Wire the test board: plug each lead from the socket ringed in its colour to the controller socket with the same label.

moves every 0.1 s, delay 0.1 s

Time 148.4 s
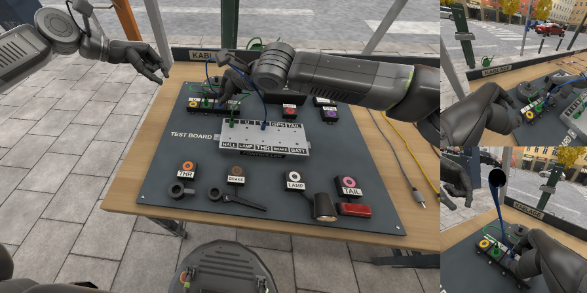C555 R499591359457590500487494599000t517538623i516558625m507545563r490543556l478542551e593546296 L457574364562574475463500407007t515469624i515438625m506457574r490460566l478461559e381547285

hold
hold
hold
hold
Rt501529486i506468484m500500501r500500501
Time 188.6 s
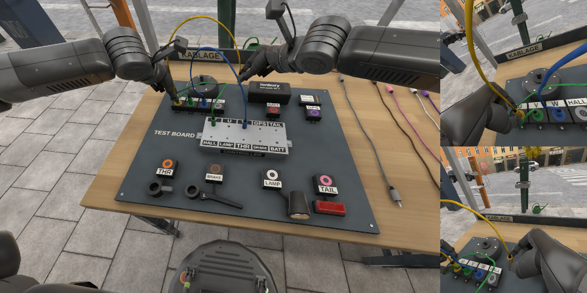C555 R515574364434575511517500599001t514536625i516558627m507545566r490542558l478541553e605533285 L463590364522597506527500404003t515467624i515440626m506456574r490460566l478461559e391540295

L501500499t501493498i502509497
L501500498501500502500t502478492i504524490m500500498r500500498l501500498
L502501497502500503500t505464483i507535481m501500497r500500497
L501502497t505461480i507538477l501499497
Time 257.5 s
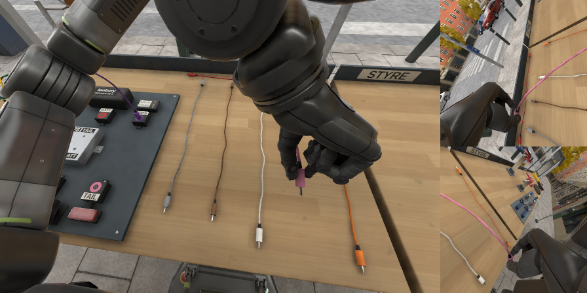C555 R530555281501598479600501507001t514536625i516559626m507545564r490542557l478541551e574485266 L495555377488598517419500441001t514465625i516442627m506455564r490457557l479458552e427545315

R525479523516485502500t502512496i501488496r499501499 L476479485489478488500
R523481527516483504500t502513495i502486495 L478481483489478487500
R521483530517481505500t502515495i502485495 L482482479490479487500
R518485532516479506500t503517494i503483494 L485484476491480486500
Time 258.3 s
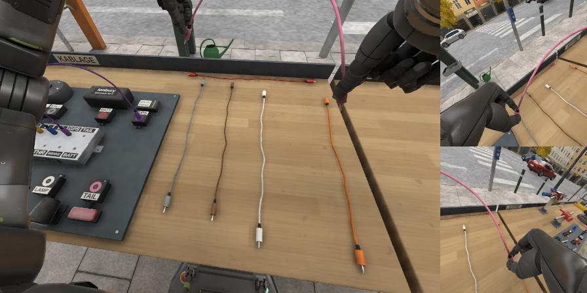C555 R547540307485597521583500556000t514536624i516558626m507545563r489543556l478541551e607496256 L481541360525596492467500406001t514465625i516442626m506455564r490457557l479458552e410545309

R499492532512476511500 L505492476496488485500t501487496i502513496m500500499r500500499
R493494531510475512500 L511493477497491485500t501489497i501512496
R488495529509474512500 L515495479497493486500
R486496528507475512500t506517493i501480492e515527503 L516496481498494487500t502489497
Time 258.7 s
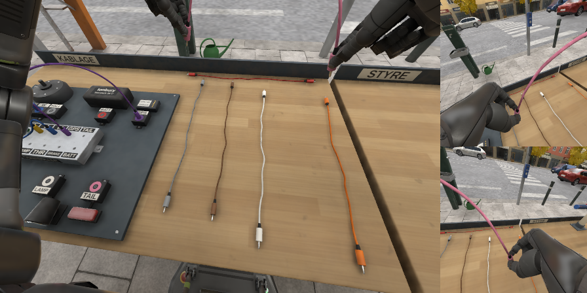C555 R546537321462589527559500581000t512537624i518558627m507545562r489543556l478541551e619509254 L483537351547588493484500401001t514465625i516442627m506455563r490457556l479458551e404548306

R485496527506476512500e510522505 L516496481498495487500i502510497
R486497524504479512500 L514496483499496488500
R488498521503482511500 L512496485499496490500
R492499515502488508500 L508497490499497493500
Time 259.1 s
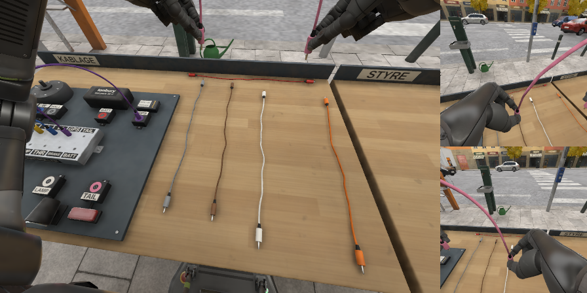C555 R540535332442579518530500596000t514537624i516558626m507545562r489543556l478541551e624519256 L490536344562578495492500400001t514465625i516443627m506455563r490457556l479458551e402552305

R496498507501494504500 L504498495
Rt504513496i503486495
Rt503509498i501491497
Rm500500501
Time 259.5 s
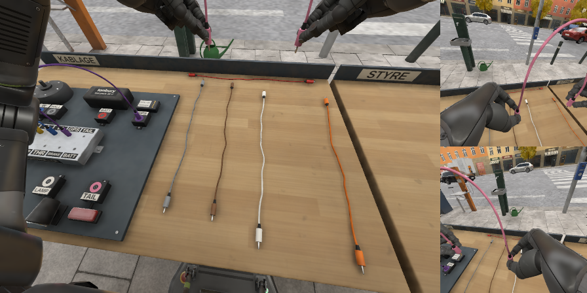C555 R538535336434575512518500598000t514536624i516558626m507545562r489543556l478541551e624523258 L493535341567574496495500400001t514465625i516443627m506455563r490457556l479458551e403553305

Rt502510497
hold
R499499499 L499500499
hold
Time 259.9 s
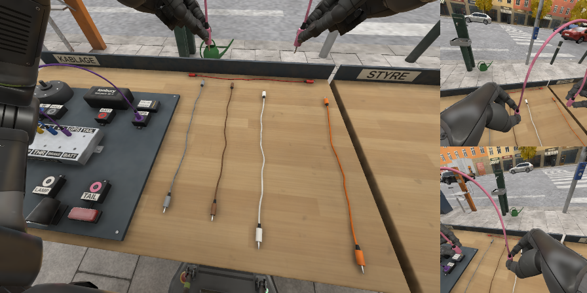C555 R537535336434574512519500598001t516536625i516559626m507545563r489543556l478541551e624523258 L493535341567574496495500400001t514465625i516443627m506455563r490457556l479458551e403554305

hold
R499499499
Rt500510497i502490497
hold
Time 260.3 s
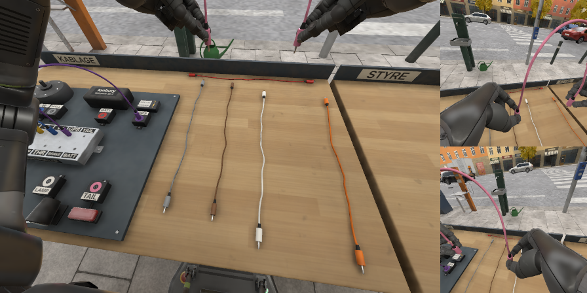C555 R537535336434574512519500598001t516536625i516559626m507545563r489543556l478541551e624523258 L492535341567574496495500400001t514465625i516443627m506455563r490457556l479458551e402554305

hold
B497505500
B492514500
B485524500
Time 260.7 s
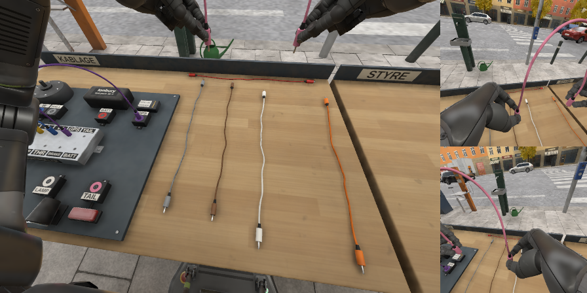C555 R537535336434574512519501598001t515536625i516559626m507545563r489543556l478541551e623523258 L492535341567574496495500400001t514465625i516443627m506455563r490457556l479458551e402554304

B480533500
B475541500
B471548500
Rt499510497 B469552500
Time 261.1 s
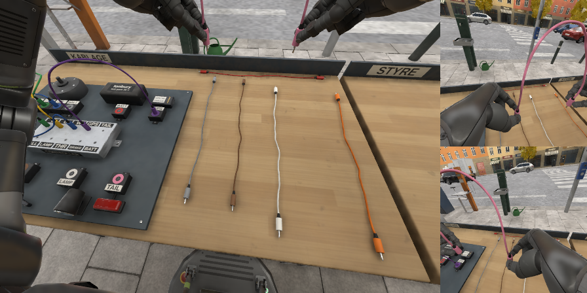C555 R536535335434574512518500598001t515536625i516559626m507545563r489543556l478541551e623522258 L492535341567574496495500400001t514465625i516442627m506455563r490457556l479458551e401554304

B467555500
B467556500
B467555500
B468552500
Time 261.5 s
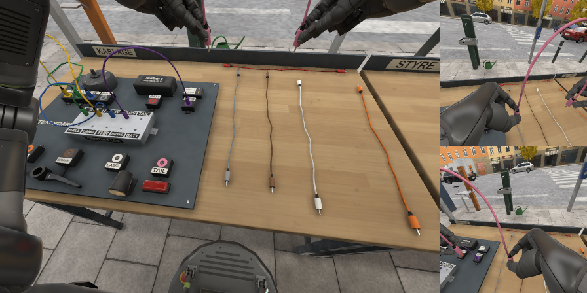C555 R537535336434574512519500598001t513536624i516559626m507545563r489543556l478541551e624523258 L492535341567574496495500400001t514465625i516442627m506455563r490457556l479458551e402554305

Lt503488497 B471547500
B474543500
Rt503510497 B479535500
B485526500
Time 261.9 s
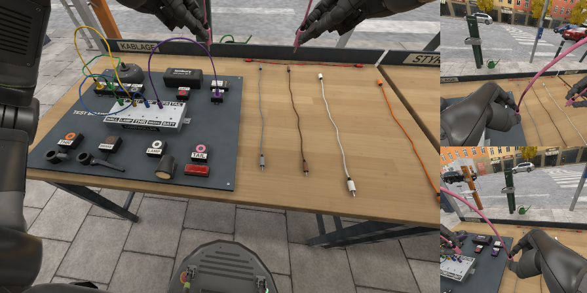C555 R537535336435575512519500598001t513536624i516559626m507545563r489543556l478541551e625523259 L493535342567574496495500400001t515465625i516442627m506455563r490457556l479458551e403554305

B490517500
B496507500
hold
L502499500
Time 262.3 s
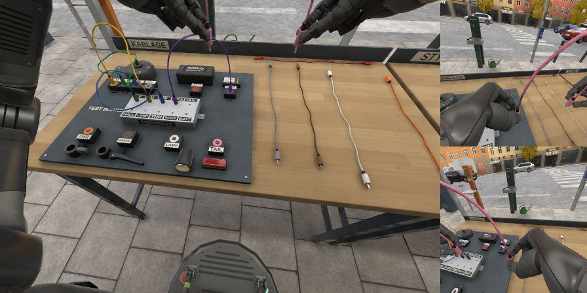C555 R538535336435575512519500598001t513536624i516559627m507545563r489543556l478541551e625523259 L493535342567574496495500400001t515465625i516442627m506455563r490457556l479458551e404554306

R500499499
hold
R497498497501500500500
hold
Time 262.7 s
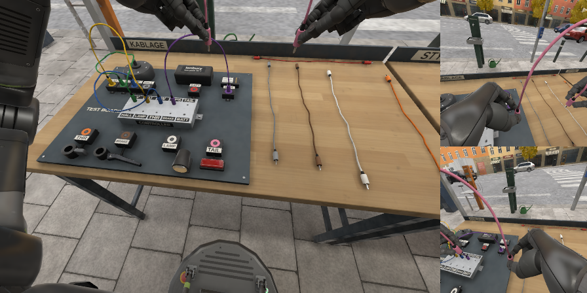C555 R537535336434574512519501598001t513536624i516559627m507545563r489543556l478541551e624523258 L492535341567574496495500400001t515465625i516442627m506455563r490457556l479458551e402554305

hold
hold
R500499499 L500499499
hold
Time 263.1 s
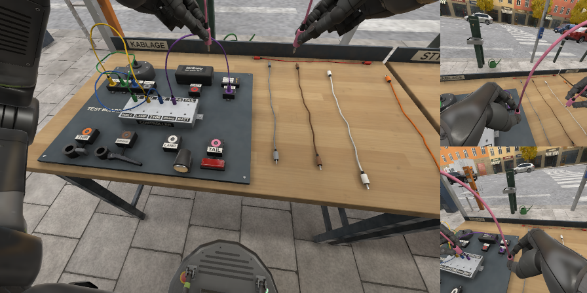C555 R537535336434574513519500598001t513536624i516559627m507545563r489543556l478541551e624523258 L492535341567574496495500400001t515465625i516442627m506455563r490457556l479458551e402554305

hold
hold
R490508495500499500500 L487507495500499500500
R479519492t504509497i501491497r500500501 L474516492500498500500t501489496i501510497m500500501
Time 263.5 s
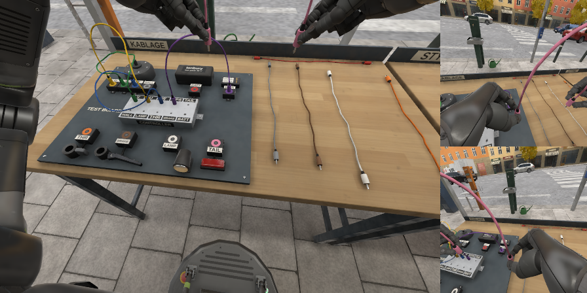C555 R537535336434574513519500598001t513536624i516559627m507545563r489543556l478541551e624523258 L492535341567574496495500400001t515465625i516442627m506455563r490457556l479458551e402554305

R467530488500498499500m500499501r500499501l501500501 L461524488500497500500i501509497r500500501l500500501
R461535487500498499500 L453529486500497500500
R458538485499498500500t502508498m500499501 L449532485500497500500t501490497m500500501
R457540485499498500500t501508498m500500501r500500501e482499526 L448533485500497500500
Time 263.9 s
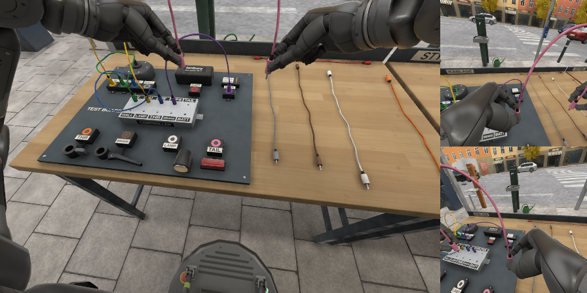C555 R524548331434575511516500599001t516536624i516559626m507544564r490542557l478541552e622523263 L476546337567574499499500400001t514464624i516442627m506455564r490457557l478458552e389560293

R457541484500497500500t500508498i501491498 L448534484500497500500r500501501l501501501
R458542484500497499500i501492498m500500501l500499501 L450535484500497500500m500501501
R463541486499498500500 L456535486500497501500t501491497
R469539489499498500500 L465535489t501490497
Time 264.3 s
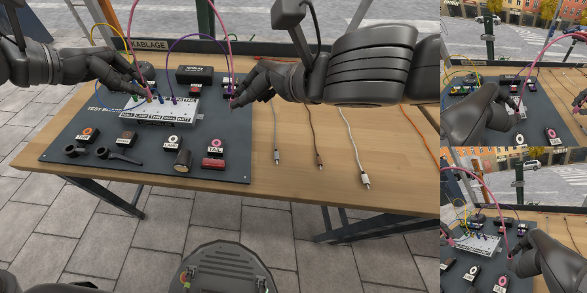C555 R506566325435575508512501599001t515536625i516559627m507544565r490542558l478541553e613525276 L455561331567574502503500400001t514464625i516442627m506456565r490458558l479459553e370560263

R479537492e481518523 L477532492500499500500t501489497i501511497e495454453
R487534494e485519518 L485527495500499500500t502487496i502513496m500499499r500499499l500499499
R494528497e493516511 L493515498t502486496i502514496m500499498r500499498
R498522499 Lt502490497i502510497
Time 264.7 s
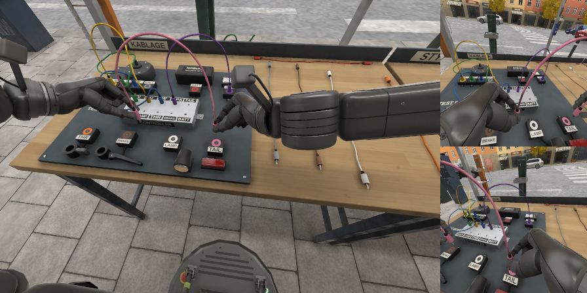C555 R498581322434575506511502599001t515536625i516559627m507544565r490542558l478540553e605532286 L446574328567574503505500400001t514464625i516442627m506456565r490458558l478459553e365542242

R501512499 Lt501491497i501509497m500501500
L501499499500499500500m500500501r500500501
Ll500501501
Lm500500501r500501501
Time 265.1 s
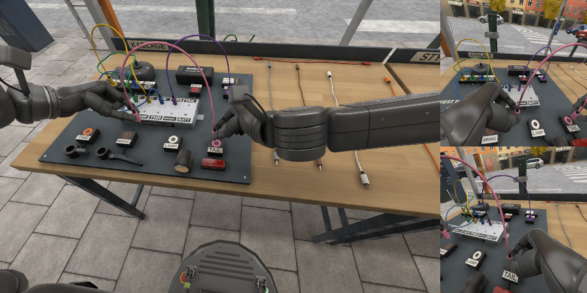C555 R498586322434575506511502599001t515536625i516559627m507544565r490542558l478540553e604537288 L446575328567574504506500400001t514465624i516442627m506456565r490457557l478459552e365541241

hold
hold
L501498499
R502499500 L502498499
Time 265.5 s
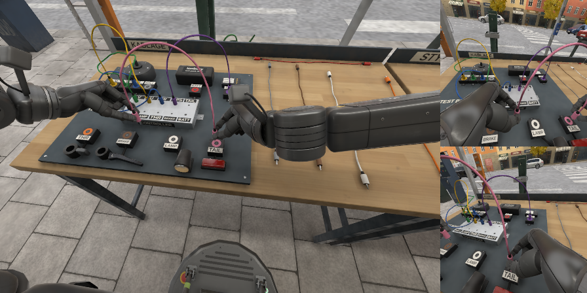C555 R498586322435575506511502599001t515536625i516559627m507544565r490542558l478540553e604537288 L446575328567574504506500400001t514464624i516442627m506456565r490458558l478459553e365541241

L502498499
Rt499508497m500500501
hold
hold
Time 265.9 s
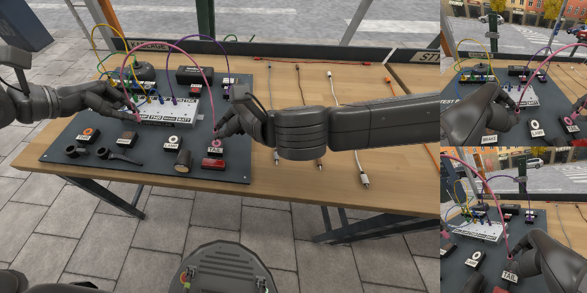C555 R498586322435575506511502599001t514536624i516559627m507544566r490542558l478540553e604537288 L446574328567574504506500400001t514464624i516442627m506456565r490458558l478459553e365541241

hold
hold
hold
hold
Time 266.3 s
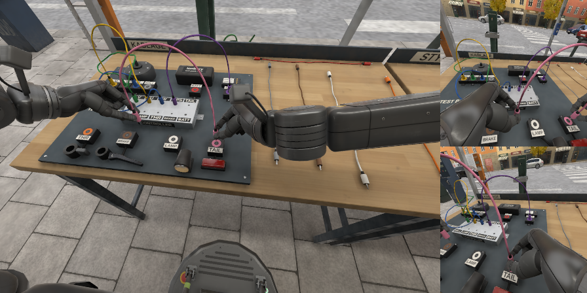C555 R498586322435575506511502599000t513536624i516559627m507544566r490542558l478540553e604537288 L446574328567574504506500400001t514464624i516442627m506456565r490458558l478459553e365541241

hold
R501502499t502508498
R501506499
R501507499
R501506499
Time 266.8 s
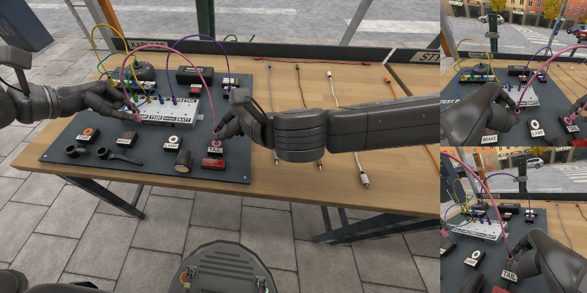C555 R498587322435575506511502599000t513536624i516559627m507544566r490542558l478540553e604538288 L446574328567574504506500400001t514464624i516442627m506456565r490458558l478459553e365541241

R501506499
R501506499
R501504499
hold
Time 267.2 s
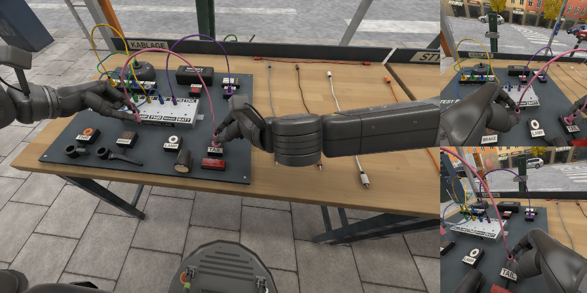C555 R498590322434575506511501599000t513536624i516559627m507544566r490542558l478540553e604540288 L446574328567574504506500400001t514464624i516442627m506456565r490458558l478459553e365541241

hold
Rt502509498i501490497m500500499
Rt503510497i502489496r500500499l501501499
R500500499500499499500t503515495i502484494m500500498
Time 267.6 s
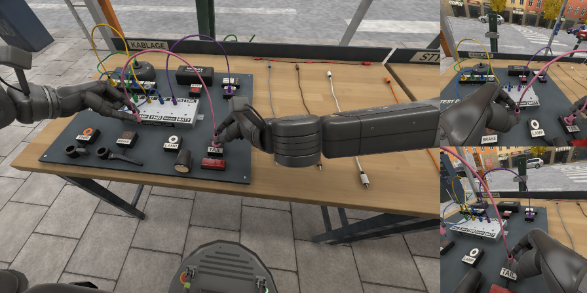C555 R498590322434575506511501599000t513536624i516559627m507544566r490542558l478540553e604541288 L446574328567574504506500400001t514464624i516442627m506456565r490458558l478459553e365541241

R501501499500499498500t503520492i503480492
R501503499t502514495i502486495m500501498r500501498l500501499
R501504499499500499500t503516495i503484495
R501504499t503517494i503482494
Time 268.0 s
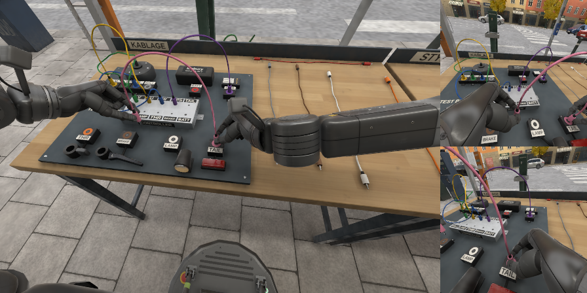C555 R498591322436577506510501599000t514537624i516558626m507545564r490543557l478542552e604540289 L446574328567574504506500400001t514464624i516442627m506456565r490458558l478459553e365541241

R501504499t503519493i503480492
R501504499t503521492i503478491
Ri504478491
hold
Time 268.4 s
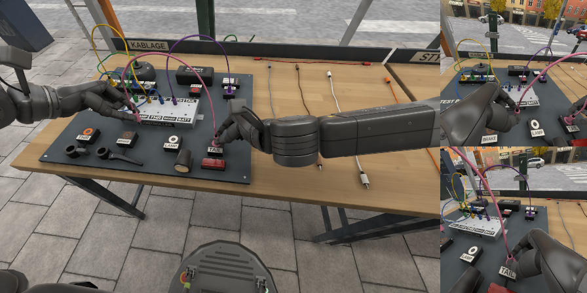C555 R498592322436577505510502599000t514537624i516558626m507545563r490543556l478542551e604541289 L446574328567574504506500400001t514464624i516442627m506456565r490458558l478459553e365541241

hold
hold
hold
Rt501511496i501489496
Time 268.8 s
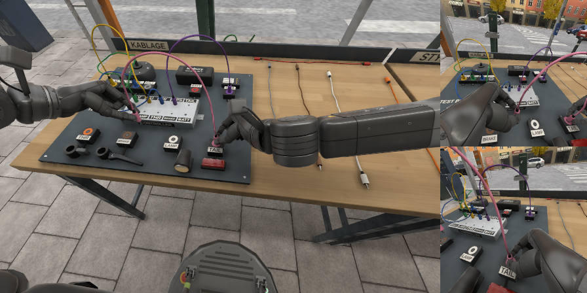C555 R498592322436577505510502599000t515537624i517558626m507545563r490543556l478542551e604541289 L446574328567574504506500400001t514464624i516442627m506456565r490458558l478459553e365541241

Rt500499500i499500500
Ri500501500
Rt500498500i500501500
Rt500498500i500501500
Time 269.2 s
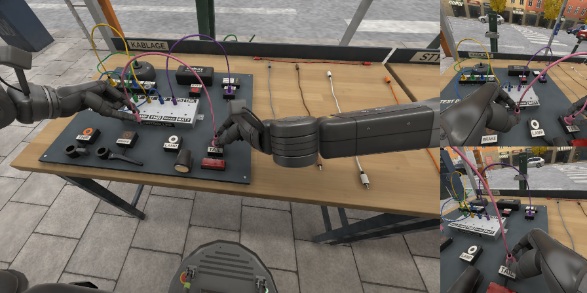C555 R498593322436577505510502599002t514535624i516560627m507545563r490543556l478542551e604541289 L446574328567574504506500400001t514464624i516442627m506456565r490458558l478459553e365541241

Rt500497500i500502500
Rt500496500i499505499m500498503r500498503l501498502
R501499499i499503499m500499503r500499503l500499503 Lt500491497m500500501r500500501
Ri499501499m499499507r500498506l501498505
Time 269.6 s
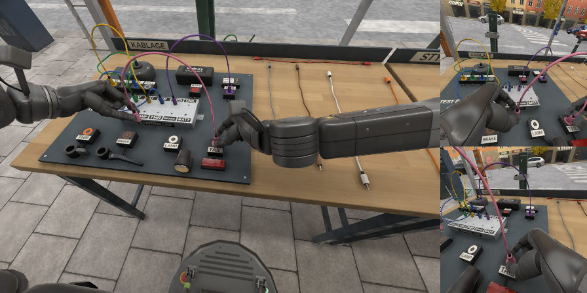C555 R498593322436577505510502599007t514532624i516563626m507544565r490542558l478541552e604541289 L446574328567574504506500400001t514464624i516442627m506456565r490458558l478459553e365541241

Rt501500500r500500504l500499504
R500498499500500496500t501498500i500501500m500500503r500499503
R498496499499501487500m500500502r500500502l500500502e479473509
R497494500499501480500m500500502r500500502e468460511
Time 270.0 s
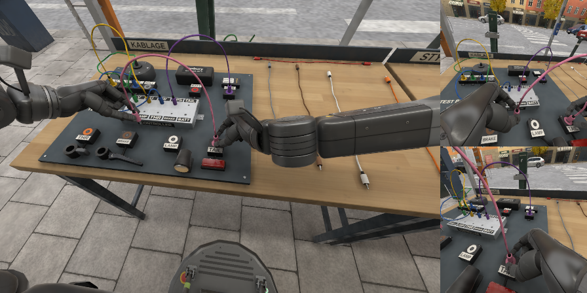C555 R498593322439579505510502599009t515530624i516564626m506544570r490541562l478540557e603540289 L446574328567574504506500400001t513464624i516442627m506456566r490458559l478459553e365541241

R496493500499501478500r500500502l500500502
R496493499499500478500m500500502r500500502
R496495499498500478500m500500502
R498495500499501483500m500500502r500499501l501500501
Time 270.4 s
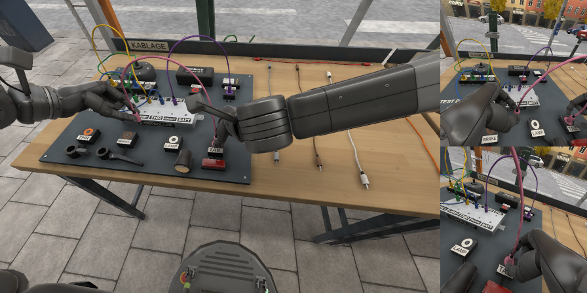C555 R498591322467594504511500599010t515529624i516565626m506543572r490541565l478540559e589526293 L446575328567574504506500400001t513464624i516442627m506456566r490458559l478459553e365541241

Rr500499501
R501498499500500498500
hold
hold
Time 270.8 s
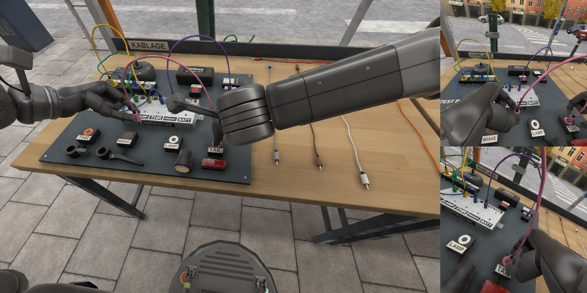C555 R498591322478597503512500599010t515529624i516565626m506543574r490540566l479540560e582521294 L446574328567574504506500400001t513464624i516442627m506456566r490458559l478459553e365541241

R500500499500500500500
R499500500t500503500i500496500
Rt500505500i500494500
R501498499i500494500
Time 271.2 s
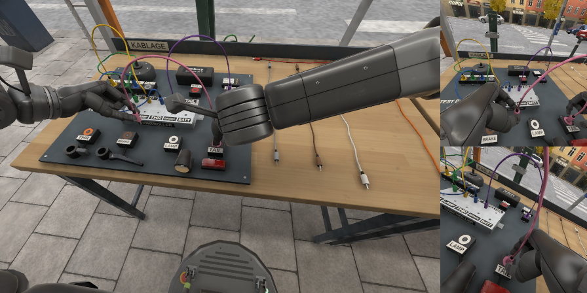C555 R497591323478597503512500599008t515530624i516564626m506543574r490540566l479540560e581521294 L446574328567574504506500400001t513464624i516442627m506456566r490458559l478459553e365541241

Rt500504500i501493500
R501499499t500504500i501493500
Rt500504500i500498499
R501501499t501513496i502484494m500500499r500500499l500500499
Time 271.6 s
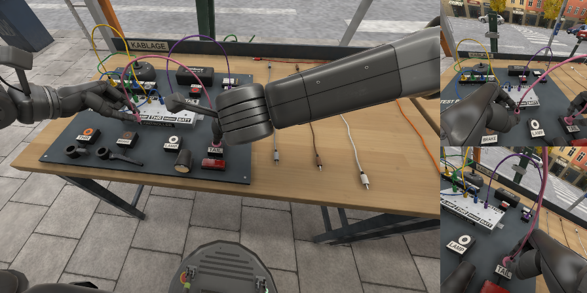C555 R497591323478597503512500599002t515534625i516558627m506543574r490540566l479540560e581521294 L446574328567574504506500400001t513464624i516442627m506456566r490458559l478459553e365541241

R501501499499500501500t503527488i505471486m500500497r500500497l500500497 Lt502491498
R501501499t505537480i508462477
R501502499499500501500m500500497r500500497
R502504498i508462477m500500497r500500497l501501498e499500500
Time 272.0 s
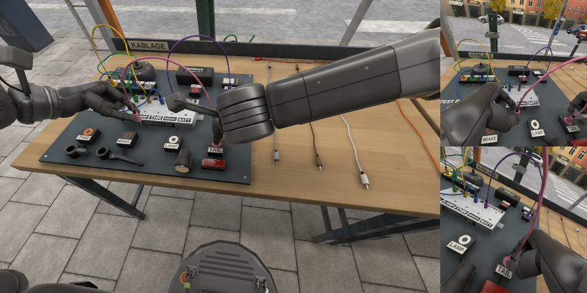C555 R497591323477597502512501599000t515536624i516557626m506543571r490540563l479540557e582521294 L446575328567574504506500400001t514465625i516442627m506456566r490458559l478459553e365541241

R502506498t505536481m500500497l501501498
R502509497m500500497r500500497l501501498
R502510497m500500497r500500497l500500498
R502511497
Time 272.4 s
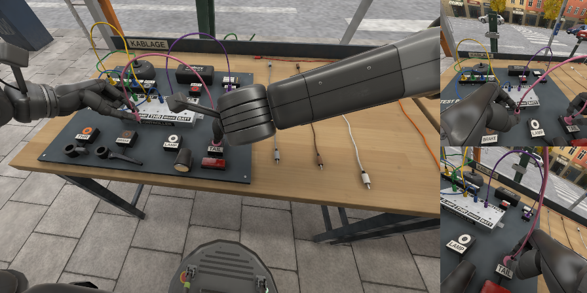C555 R497591322476597503512500599000t515536624i516557626m506544568r490540560l479541555e582521294 L446574328567574504506500400001t514465625i516442627m506456566r490458559l478459553e365541241

Rm500500497r500501497l500500498
R502510497
hold
Rm500501498r500501499l500501499
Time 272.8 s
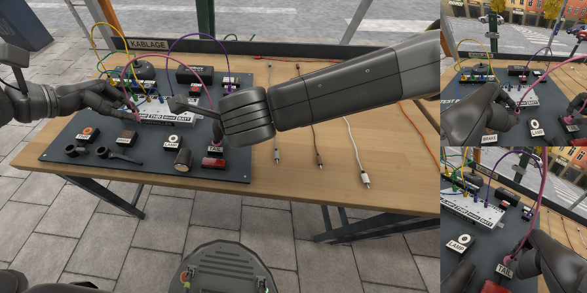C555 R497592322476597503512500599000t516537624i516557626m506544565r490541557l479541552e582521295 L446574328567574504506500400001t514465625i516442627m506456566r490458559l478459553e365541241

hold
R501508498
R501503499500500500500r499501499l500500499
R500501499
R501500499
R501499499
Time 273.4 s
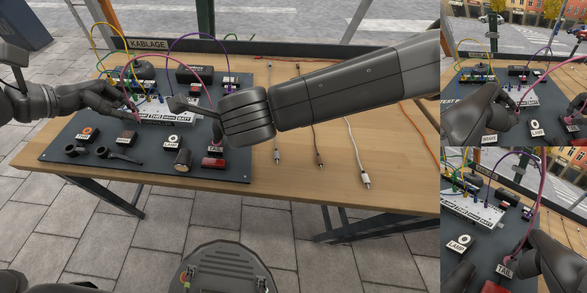C555 R497591322476597504512499599000t516536624i516557626m506545563r490542556l478542551e582521294 L446574328567574504506500400001t514465625i516442627m506456566r490458559l478459553e365541241

hold
hold
R501499499
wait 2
Rt502519492i504479491
Rt500501500i500499500
Rt500499500i500501500
Rt500499500i500502500
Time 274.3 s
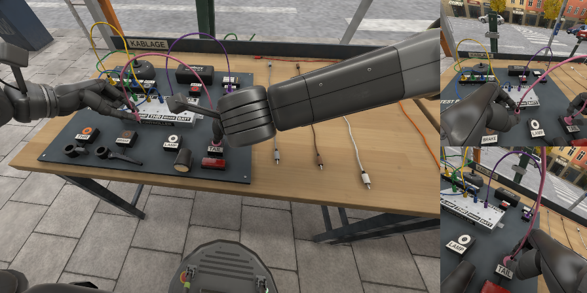C555 R497591322476597503512500599001t516535624i516558626m507545563r490542556l478541551e582521294 L446574328567574504506500400001t514465625i516442627m506456566r490458559l478459553e365541240

Rt500499499i500502499
Rt500498500
Rt500496500i499504499m500500502r500500503l500499503
Rm500499507r500499503
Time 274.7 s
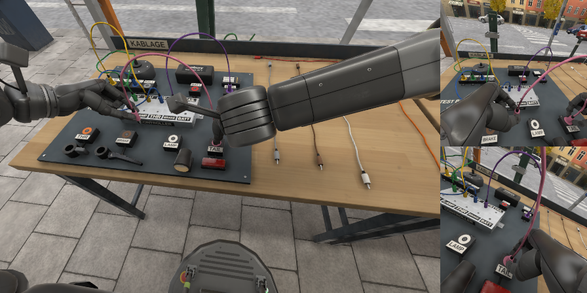C555 R497591322476597503512500599005t515533624i516560625m507545563r490542556l478541551e582521294 L446574328567574504506500400001t514465625i516442627m506456566r490458559l478459553e365541240

R503495499t500496500i500504500m500500505r500498507l501498506 L501492499
R507489498t500498500i500502500m500500503r500500504 L502479500500501500500
R513482498m500499504r500500503l500500503 L504465502
R518476498r500500502l500500502e517486486 L505455503500502500500
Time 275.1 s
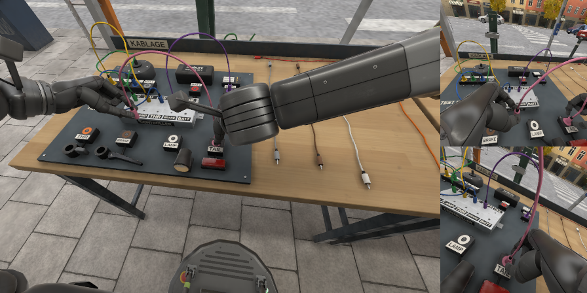C555 R498589322476597503512500599011t515529624i515565625m507544568r490541562l478539556e583520293 L446570328567574504506500400001t514465625i516442627m506456566r490458559l478459553e365541241

R521473501500500502500m500500505r500500502e524488483 L505449503
R522473505501500506500m500500502r500500502e530494481 L505445503501502500500t502490497i502510497l501500500
R521478514501500510500m500501502r500500502l501500501 L508448507500503500500t502489497i502511497m500500499r500499499
R519483523502500515500l501500501 L514454514500505501500t502487496i502512496m500500498r500499498l501499499
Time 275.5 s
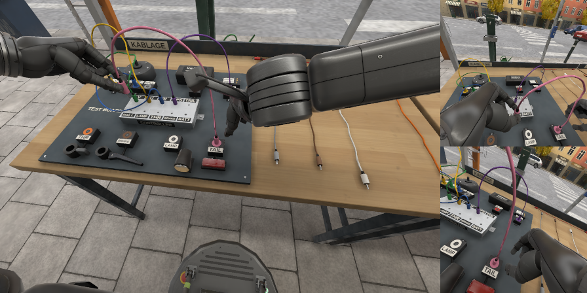C555 R506580323472596504512500599011t515529624i515565625m507543573r490541564l478539558e594517287 L448551330567574502503500400001t514465625i516442627m506456566r490458559l478460553e367554255

R517490531502500519500t500504500i500496500 L522466522500509501500t502486496i502514496
R514495535503500522500 L531476531501513501500t502485495i502515495m500499498r500499498l500499499
R510498534503500522500 L538487538501516501500t502486496i502514496l500499499
R508499530503500519500e518526494 L542496543502518501500t501491497i501510497l500500499
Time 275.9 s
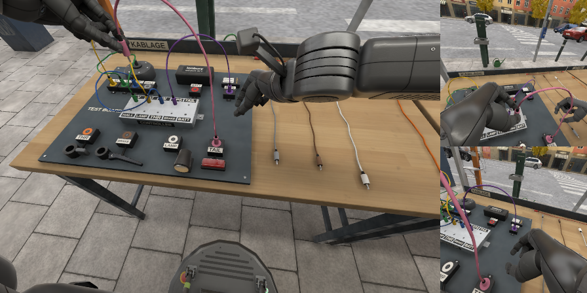C555 R511575335450586506512500599007t515531624i515562625m507544574r490541565l479539559e607526281 L455536338566575495491500400000t514464625i516442627m507455564r490457557l479459552e380560283

R506499520502500513500t500508498i501492498m499500499 L539505540502516500500t502489497i502511497
R503499508t499500500i500499500m499500500 L532512532501513500500t502488496i502513496
R501498500501500502500t500506498i501494498 L521520521501509500500t502486495i502514495
R499498498t502518493i503483493m500500498r500500498l500500498 L511528511t502488496i502513496m500500499
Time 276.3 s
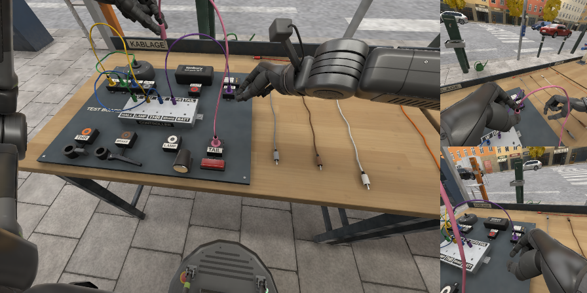C555 R513574344434575508512500599000t515536623i516557624m506544574r490541565l479539559e612534279 L470537353562576480468501405001t514464625i516442627m507455564r490457556l478458551e397560300

Rt500501500i500499500m500499500r500499500l500500501 L504534504501501499500t501491497i501509497m500501500
Rt501510497i501491497m500500498r500500499l500500499 L501537501m500501501r499501501l500500501
Rt500493503i499507503m500500502r500500502l500500501 L500538500m500501502l500501502e490520487
Rt500500501i500501500m500500501r500500501 L500538499t502492498i502511497r500501502
